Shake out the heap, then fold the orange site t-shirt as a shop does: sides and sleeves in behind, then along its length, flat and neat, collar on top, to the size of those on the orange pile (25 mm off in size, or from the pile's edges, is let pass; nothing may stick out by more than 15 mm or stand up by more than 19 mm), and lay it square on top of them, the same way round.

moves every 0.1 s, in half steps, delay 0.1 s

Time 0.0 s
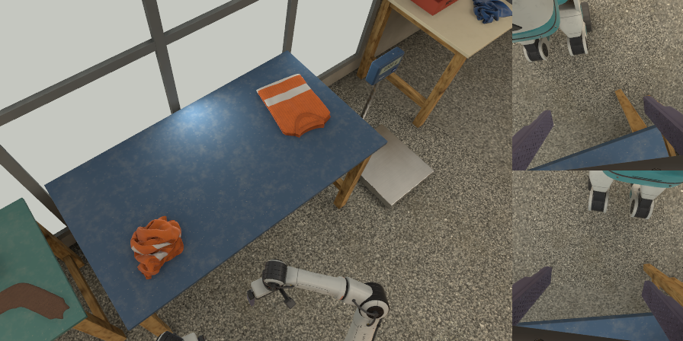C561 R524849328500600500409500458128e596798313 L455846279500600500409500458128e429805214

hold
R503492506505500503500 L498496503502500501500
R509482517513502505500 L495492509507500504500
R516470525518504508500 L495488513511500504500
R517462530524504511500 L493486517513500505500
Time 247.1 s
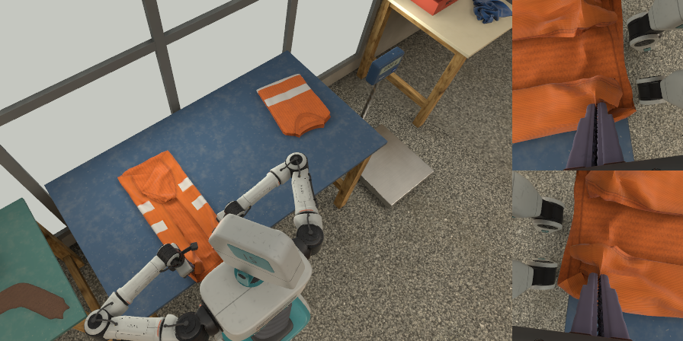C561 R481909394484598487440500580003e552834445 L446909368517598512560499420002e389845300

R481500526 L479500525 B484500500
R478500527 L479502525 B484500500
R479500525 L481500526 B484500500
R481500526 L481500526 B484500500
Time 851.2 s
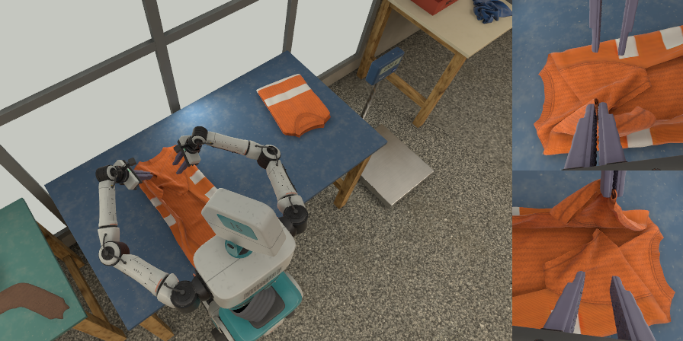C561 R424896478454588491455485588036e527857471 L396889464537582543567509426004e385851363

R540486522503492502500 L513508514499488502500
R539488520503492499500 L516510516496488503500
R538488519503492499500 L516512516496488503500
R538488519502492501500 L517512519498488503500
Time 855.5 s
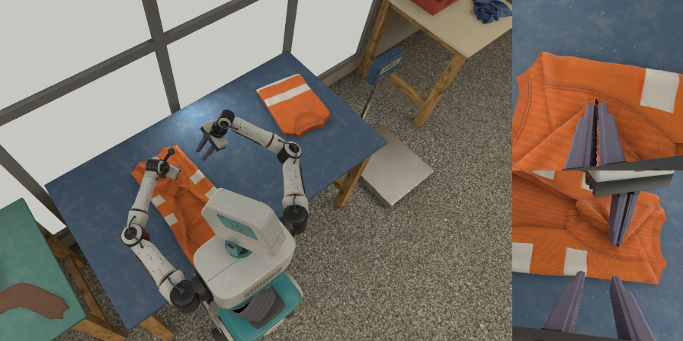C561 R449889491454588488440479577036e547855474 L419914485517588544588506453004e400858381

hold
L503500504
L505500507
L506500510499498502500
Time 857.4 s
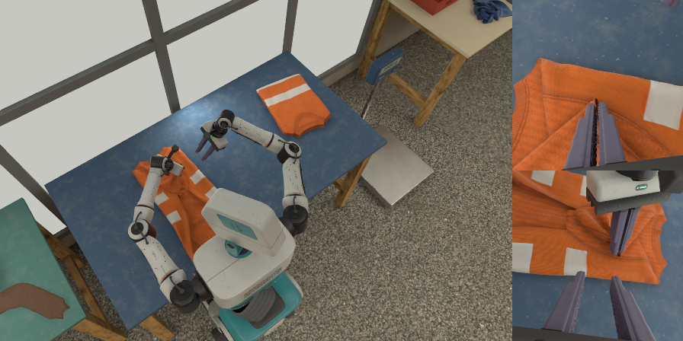C561 R449889491454588488440479577036e547855474 L422916490515588544589507456004e404858385

L498482499501498498500
L500480500501498498500
L497478498503496499500
L496476495
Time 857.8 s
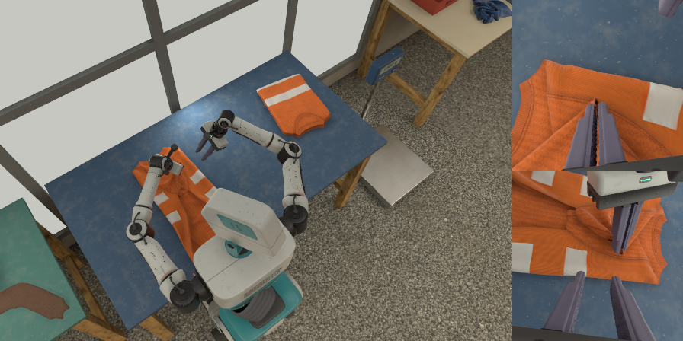C561 R449889491454588488440479577036e547855474 L422912490515588546590507458004e403856384

L496474495503498499500
L496474495503496499500
L494472494503496499500
L492468493504496497500
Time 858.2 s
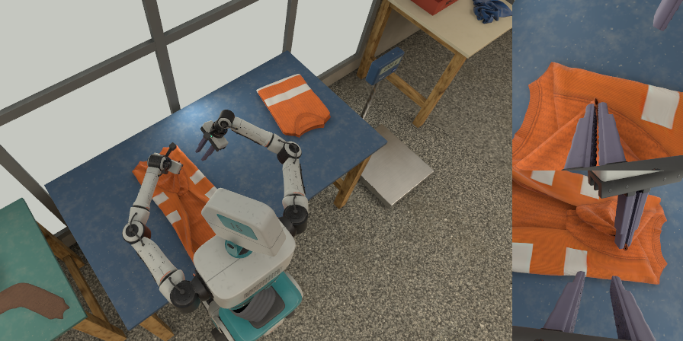C561 R449889491454588488440479577036e547855474 L421906489514587548591508460004e400854382

L491466492504494497500
L487466490503492499500
L486464488503492499500
L484464484504494497500
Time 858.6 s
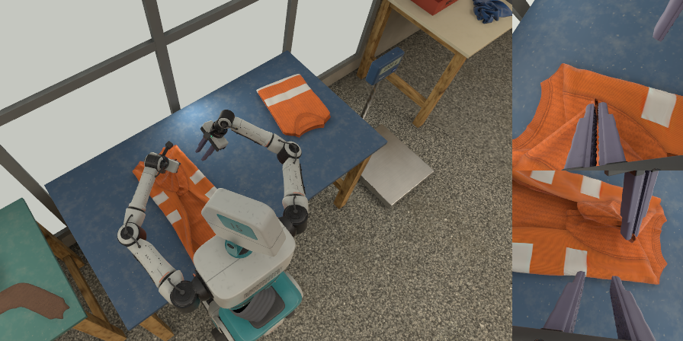C561 R449889491454588488440479577036e547855474 L418899487512585551593508465004e396851379

L484466484504494497500
L483466486503492499500
L485470487503492499500
L485476487503494499500
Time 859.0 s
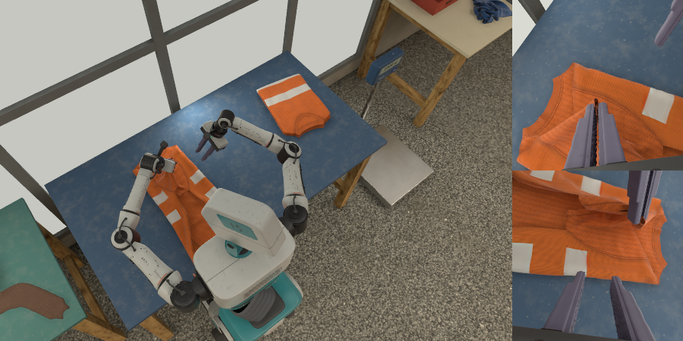C561 R449889491454588488440479577036e547855474 L414891483510584554595507471004e393848374

L485480487503494499500
L486480488501494498500
L486482488501494498500
L488484489
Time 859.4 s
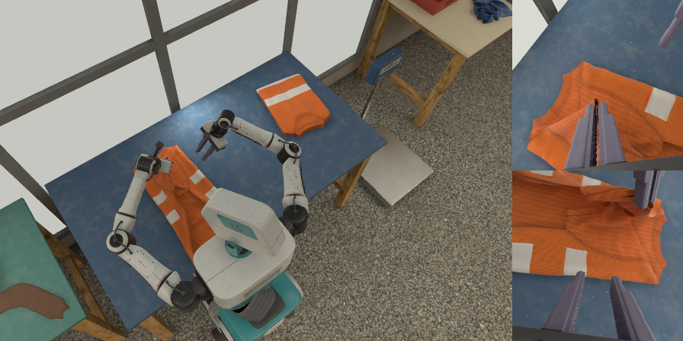C561 R449889491454588488440479577036e547855474 L411886481508583556597507475004e390846371

L488488489502496501500
L490490490502496501500
L491492492503496499500
L492492493
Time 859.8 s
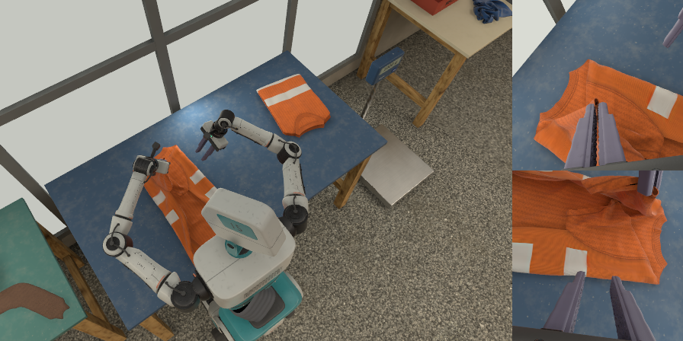C561 R449889491454588488440479577036e547855474 L409884478507582557597507478004e388846368

L496496495500498500500
hold
hold
hold
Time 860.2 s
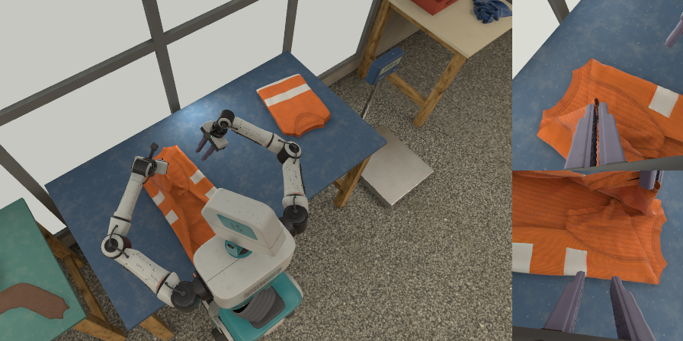C561 R449889491454588488440479577036e547855474 L408883477506582557598507479004e388845367

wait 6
L506500506500502500500
L513502510498506499500
L517502514498510499500
L519502515497510501500
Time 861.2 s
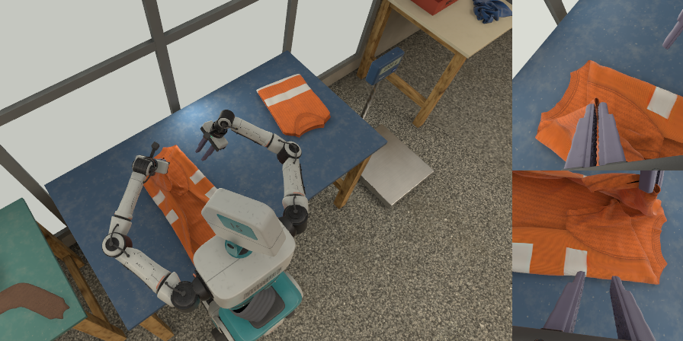C561 R449889491454588488440479577036e547855474 L410883479508582556597507476004e389845370

L521504516497512501500
L522506517499512502500
L524506518499512502500
L526508519497514501500
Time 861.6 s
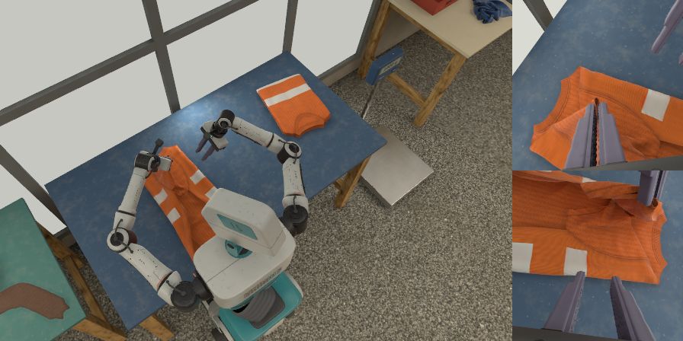C561 R449889491454588488440479577036e547855474 L415884483512583554594507467004e393845375

L524508518497514501500
L524510518497514501500
L524512518497514501500
L522514517496512503500
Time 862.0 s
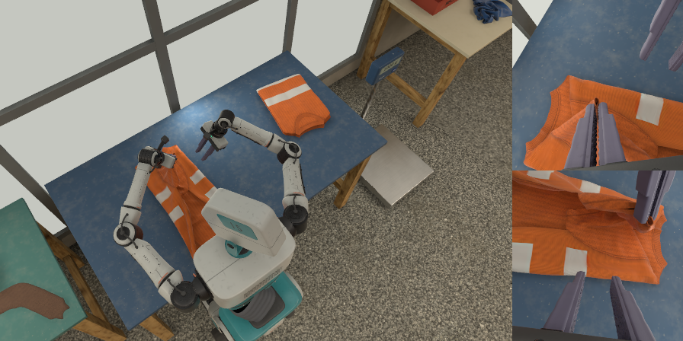C561 R449889491454588488440479577036e547855474 L420886487518584551590507457004e399846381

L519516515496510503500
L518514513497510501500
L515514511499510502500
L513512510499508502500
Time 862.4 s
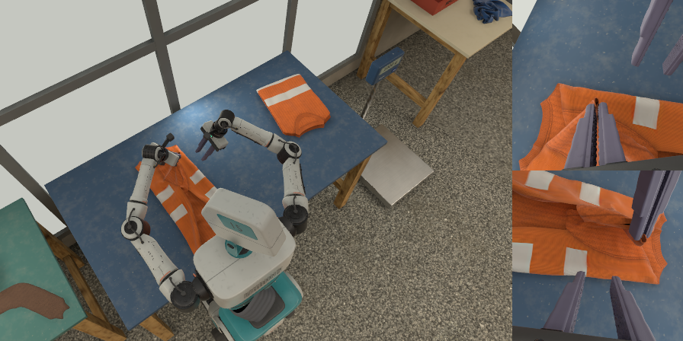C561 R449889491454588488440479577036e547855474 L425889490521586547586506449004e404846385

hold
hold
hold
L500500500
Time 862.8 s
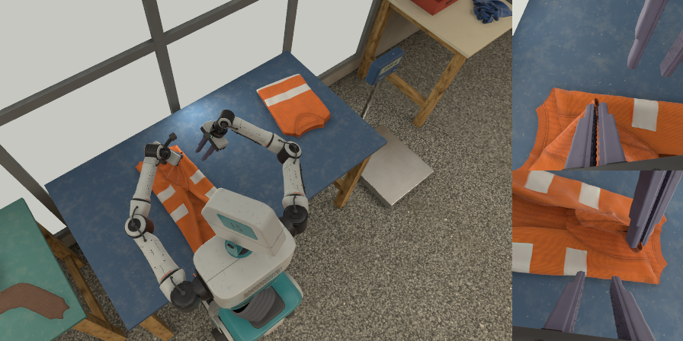C561 R449889491454588488440479577036e547855474 L426891491522586546585507447004e405846386

hold
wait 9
L498506499
L496512500
L494518499497500501500
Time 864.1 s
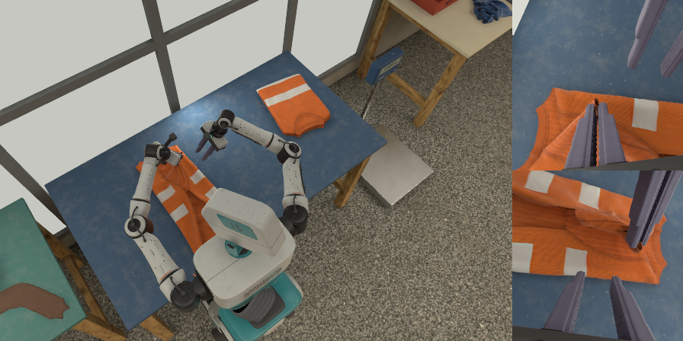C561 R449889491454588488440479577036e547855474 L426892491522586546585507447004e404847386

L495520497
L497522498499500502500
L495524497
L495526497499498502500
